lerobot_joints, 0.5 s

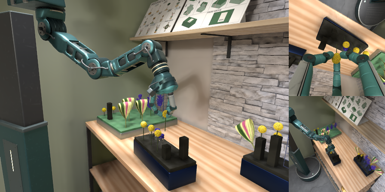R joints 90 54 61 -10 -82 -145, 94 -607 271, 22 1 -98, 52 85 12, 19, tips 0 -18 151, 15 9 151, -16 9 151. Torso joints 826. Base. Camera -569 -897 489, 85 49 -21, 50 -86 1
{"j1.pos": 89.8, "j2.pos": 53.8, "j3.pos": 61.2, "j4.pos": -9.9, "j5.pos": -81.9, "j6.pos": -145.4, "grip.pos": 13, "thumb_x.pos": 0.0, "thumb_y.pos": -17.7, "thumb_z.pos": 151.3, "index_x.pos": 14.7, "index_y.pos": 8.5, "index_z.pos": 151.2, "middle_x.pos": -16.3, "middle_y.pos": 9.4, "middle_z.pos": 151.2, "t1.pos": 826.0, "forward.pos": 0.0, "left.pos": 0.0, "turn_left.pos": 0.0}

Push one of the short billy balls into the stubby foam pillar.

{"j1.pos": 90.4, "j2.pos": 53.7, "j3.pos": 55.0, "j4.pos": -10.4, "j5.pos": -75.0, "j6.pos": -144.1, "grip.pos": 3, "thumb_x.pos": 0.0, "thumb_y.pos": -10.7, "thumb_z.pos": 147.3, "index_x.pos": 8.7, "index_y.pos": 1.5, "index_z.pos": 147.2, "middle_x.pos": -9.3, "middle_y.pos": 1.4, "middle_z.pos": 147.2, "t1.pos": 826.0, "forward.pos": -0.1, "left.pos": 0.0, "turn_left.pos": 0.0}
